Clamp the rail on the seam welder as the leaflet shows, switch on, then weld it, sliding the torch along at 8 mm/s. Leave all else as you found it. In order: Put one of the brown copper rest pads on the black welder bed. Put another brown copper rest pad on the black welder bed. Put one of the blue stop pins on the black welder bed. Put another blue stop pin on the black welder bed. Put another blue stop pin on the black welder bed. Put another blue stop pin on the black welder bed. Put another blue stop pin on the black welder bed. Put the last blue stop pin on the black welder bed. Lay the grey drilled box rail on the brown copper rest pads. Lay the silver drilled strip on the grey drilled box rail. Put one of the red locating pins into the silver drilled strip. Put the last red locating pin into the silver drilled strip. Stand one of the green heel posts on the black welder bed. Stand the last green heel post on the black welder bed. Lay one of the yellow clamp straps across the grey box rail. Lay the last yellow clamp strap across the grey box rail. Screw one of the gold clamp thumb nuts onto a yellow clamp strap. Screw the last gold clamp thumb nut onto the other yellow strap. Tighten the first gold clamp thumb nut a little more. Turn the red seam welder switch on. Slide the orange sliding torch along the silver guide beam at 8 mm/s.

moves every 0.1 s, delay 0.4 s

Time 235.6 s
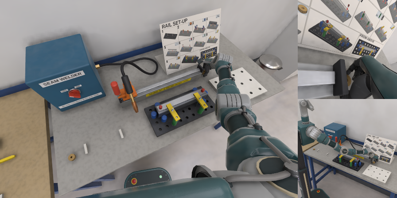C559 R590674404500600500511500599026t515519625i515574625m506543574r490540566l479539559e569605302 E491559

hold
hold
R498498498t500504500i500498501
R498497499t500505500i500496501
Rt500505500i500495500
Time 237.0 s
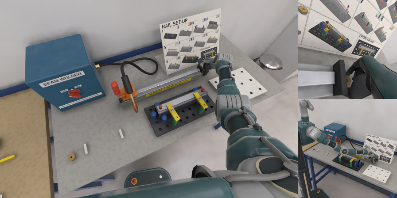C559 R590673404500600500511500599014t515526625i515567626m506543574r490540566l479539559e569606301 E491559

Rm500500497r500500497l500500498
Rt502517495i503483495m500500497r500500497l500500498
R499497498
R499492498m500500497r500501497l500501498
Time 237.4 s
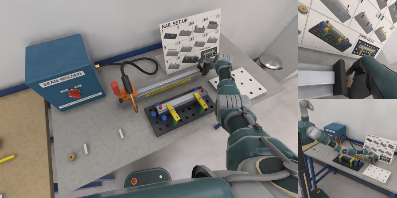C559 R590673404500600500511500599013t515527624i515566625m506543570r490540562l479539556e569606301 E491559

R499485498
R499473498
R498462498m500501498r499501499l500501499
R498450497
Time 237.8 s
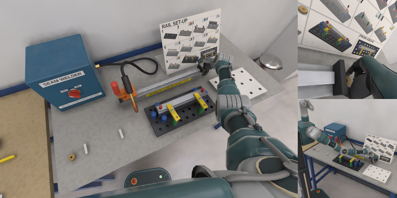C559 R590673404500600500511500599012t515528624i515566626m506544566r491540559l479539553e569606301 E491559

R497444496500499501500
R492445488500495501500m500501499r500501499l500501499
R484451480500491500500
R476465468500486500500
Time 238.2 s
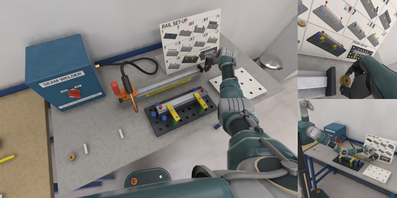C559 R590662403501600500511500599013t515528624i515566626m506544564r490541557l478541552e571607298 E491559

R470479461499483500500
R467491457499480500500
R466497457499480501500
R465500457499480501500
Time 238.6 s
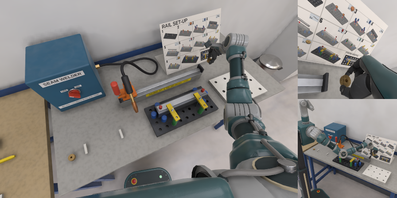C559 R586641398501600501503499600013t515528624i515566626m506545562r490542556l478542551e576609294 E491559

R466501457499480501500
R466500456500479500500
R466500456500479501500
R466500456499480501500
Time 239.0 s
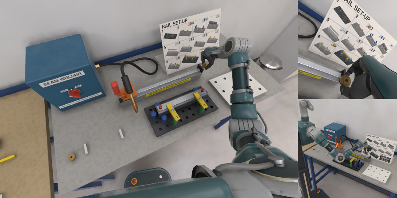C559 R574638382500600500477500597013t515528624i515566626m506545562r490542556l478542551e580615283 E491559

R466501457499480501500
R466501457499480500500
R466501457499480500500
R466500456499480501500e501505480
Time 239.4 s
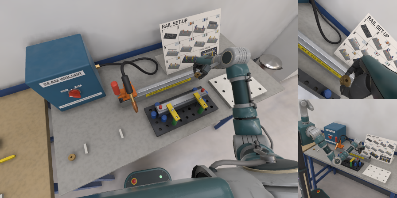C559 R561638365500600501452499587013t515528624i515566626m506545562r490542556l478542551e583620271 E491559

R466500456500480501500
R466500456500480501500
R466501457499480500500
R467501458499480500500
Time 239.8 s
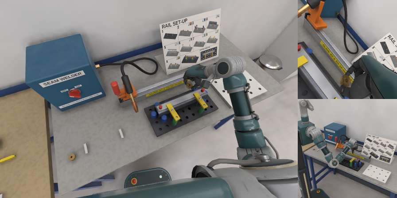C559 R548638349501600501430500572013t515528624i515566626m506545562r490542556l478542551e586622262 E491559

R470501462499482500500
R479507473500488501500
R489512486500494501500
R496511495
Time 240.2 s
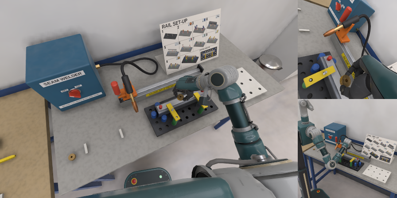C559 R535638332500600501413500550013t515528624i515566626m506545562r490542556l478542551e586624255 E491559

hold
hold
hold
hold
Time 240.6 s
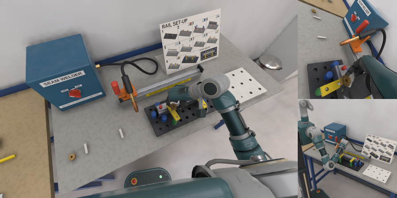C559 R528641323499600501407499537013t515528624i515566626m506545562r490542556l478542551e587624250 E491559

hold
hold
hold
R499500499
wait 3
R500500499e498502500
R501502499e498502499
R501504500e499501498
R500505499
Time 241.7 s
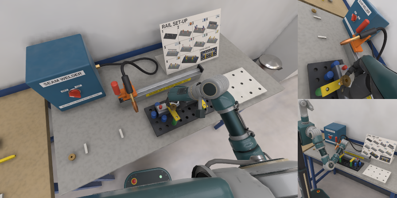C559 R528642323499600501407499537013t515528624i515566626m506545562r490542556l478542551e586624250 E491559

R499505499
R499505498
R499505499
R499505499
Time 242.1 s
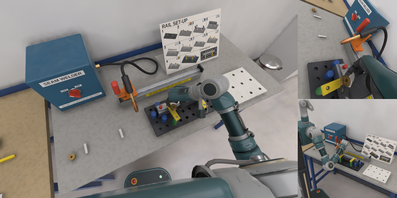C559 R529643323499600501407499537013t515528624i515566626m506545562r490542556l478542551e586625249 E491559

R499504499
R499504499
R499503499
hold
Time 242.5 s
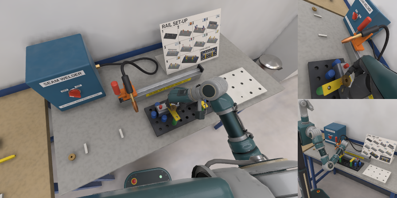C559 R529645323499600500407499537013t515528624i515566626m506545562r490542556l478542551e586625248 E491559

hold
R506500500t501508498i501491498
R513499501t500499500i500499500
R516499503500500499500i500500499
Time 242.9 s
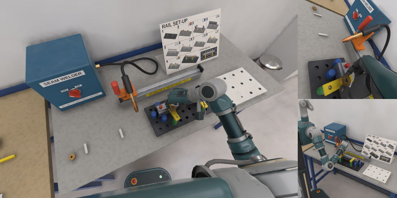C559 R528647323499600501407499537013t515528624i515566626m506545562r490542556l478542551e585625248 E491559

R516500503t499496500i500497499
R514500501t500496500i501495499
R513500497t500496500i502494499
R511500491
R508500487i503492499
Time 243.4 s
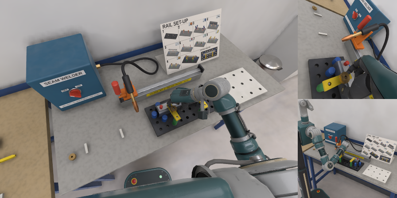C559 R532646324499600501407499537017t516528624i514575626m506545562r490542556l478542551e588624247 E491559

R502500484
R496500483i503493499
R491500484i502497500e497502490
R489500488i501502501
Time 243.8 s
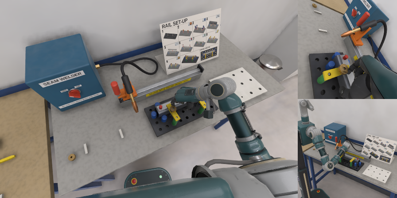C559 R537646324499600501407499537022t515524624i514575626m506545562r490542556l478542551e589622245 E491559

R488501492i500505501
R487501495i500507501
R487501499i500509502
R487500503i499510502
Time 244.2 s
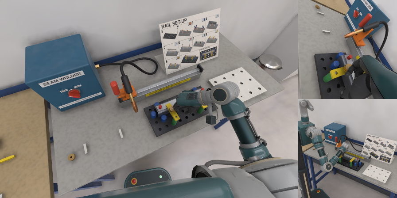C559 R537646319500600501407499537017t515523624i516564624m506545562r490542556l478542551e590622241 E491559

R489500508i499511502
R493500511i498510501
R497500512
R501500512
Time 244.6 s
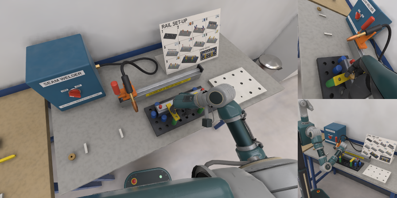C559 R533647317500600500407500537017t515523624i517564624m506545562r490542556l478542551e588623241 E491559

R503500510i498499500
R505499508i499497499
R507499506i499494499
R509499504i500493499
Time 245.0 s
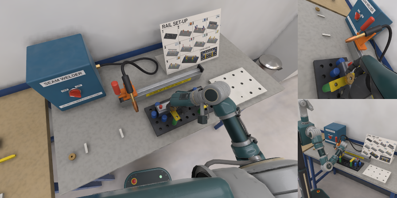C559 R531647320500600500407500536023t515523624i516577626m506545562r490542556l478542551e587624245 E491559

R510500500i501492499
R511500497i502491499
R511500492i502489499
R508500488i503489499
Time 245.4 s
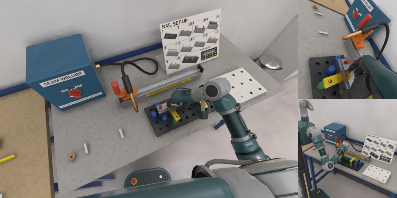C559 R533647324500600500407500537024t515523624i514578626m506545562r490542556l478542551e588624247 E491559

R502500484i503489499e501499487
R496500483
R492500485
R490500489i500503501
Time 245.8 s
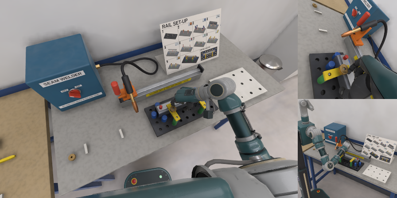C559 R537647324500600501407499537023t515523624i514576625m506545562r490542556l478542551e590622245 E491559

R489501493i500506502
R488500495i500508502
R487500499i499510502
R487500503i499511502
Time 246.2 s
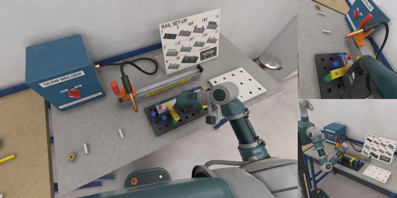C559 R537647319500600501407499537016t515523624i516562624m506545562r490542556l478542551e589622241 E491559

R489500508i498512502
R492501511i498511501
R497500513i498509500
R501500513
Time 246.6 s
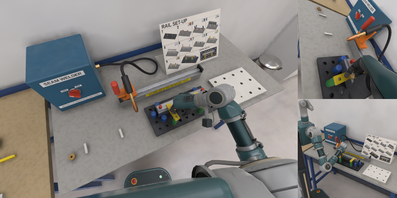C559 R533647317500600500407500537016t515523624i517564625m506545562r490542556l478542551e588623241 E491559

R503500511i499500499
R505500508i499497500
R507499505i500495500
R509499503i500493500
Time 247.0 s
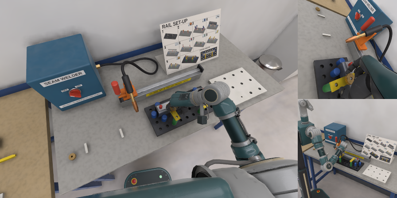C559 R531647320500600500407500536023t515523624i516577626m506545562r490542556l478542551e587624245 E491559

R510500500i501492499
R511500497i501490499
R511500492i502489499e504498491
R508500488i502488499
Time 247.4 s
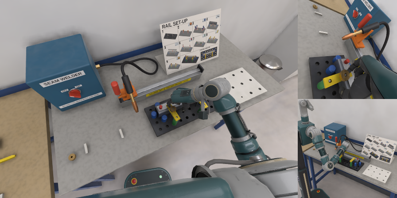C559 R533647324500600500407500537024t515523624i514579626m506545562r490542556l478542551e587624247 E491559

R502500484i503488499
R496500483
R492500485i502499500
R490500489i501503500
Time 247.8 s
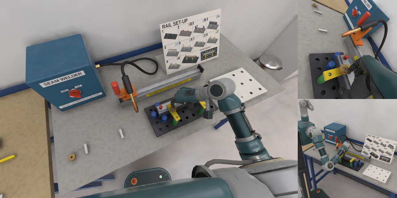C559 R537647324500600501407499537023t515523624i513577626m506545562r490542556l478542551e589623245 E491559

R489501492i500506501
R487501495i499508501
R487500499i499510502
R487500503i499512502
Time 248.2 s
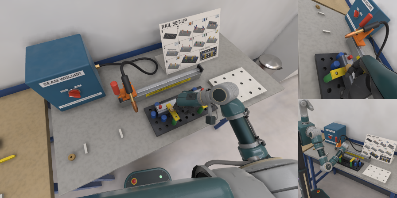C559 R537647319500600501407499537016t515523624i516562624m506545562r490542556l478542551e589622241 E491559

R489500507i499513502
R492500511i498513501
R496500513i498509501
R500500512
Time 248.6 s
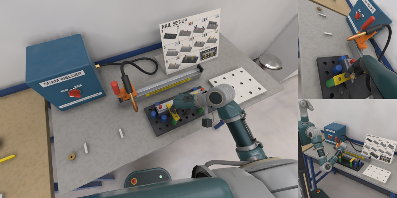C559 R533647317500600500407500537016t515523624i517563624m506545562r490542556l478542551e588623241 E491559

R501500507i498500500
Ri499497500
Ri500495500
Ri500494500
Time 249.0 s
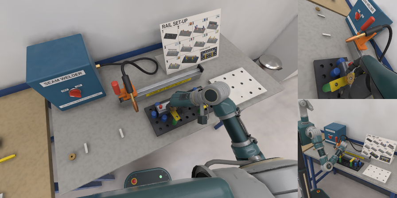C559 R531647320500600500407500536023t515523624i516578626m506545562r490542556l478542551e587624245 E491559

Ri501493499
R501500501i501492499
R503499504i501491499
R506499505i501490499
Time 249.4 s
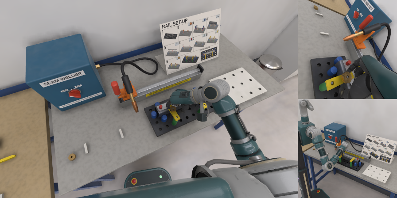C559 R531647322500600500407500537024t515523624i514578626m506545562r490542556l478542551e587624246 E491559

R510499505i501489499
R512500503
R513500499i502487498e503498496
R512500494i502486498
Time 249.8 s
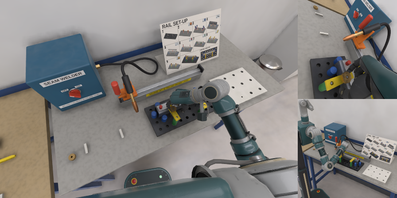C559 R531647323499600500407499537023t515523624i515577626m506545562r490542556l478542551e587624247 E491559

R509500489i503487498
R504499486
R499500485i501499500
R495500487i500503500
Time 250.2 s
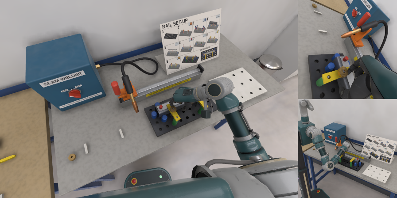C559 R535647325500600501407499537022t515523624i514575626m506545562r490542556l478542551e589623246 E491559

R493501489i500506501
R491500491i500508501
R488501493i499510502
R487500497i499511502
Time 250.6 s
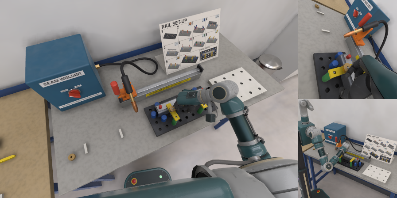C559 R538647321500600501407499537015t515523624i517561624m506545562r490542556l478542551e589622243 E491559

R487500502i499511502
R488500506i498512502
R491500510i498512502
R495500512i498509501
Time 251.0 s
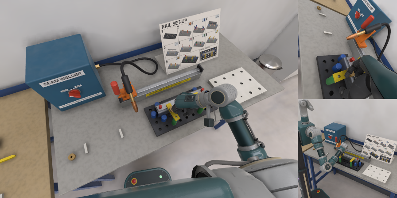C559 R535647317500600501407499537016t515523624i517563624m506545562r490542556l478542551e589623240 E491559

R499500513
R502500511i499500500
R504500509i499497499
R506499506i500495499
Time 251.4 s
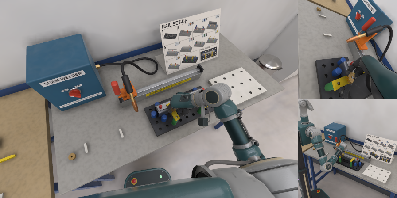C559 R531647318500600500407500536021t515523624i516573626m506545562r490542556l478542551e587624243 E491559

R508499505i500494499
R510500502i501493500
R511500499i501491500e503498496
R512500494i502490499e503498492
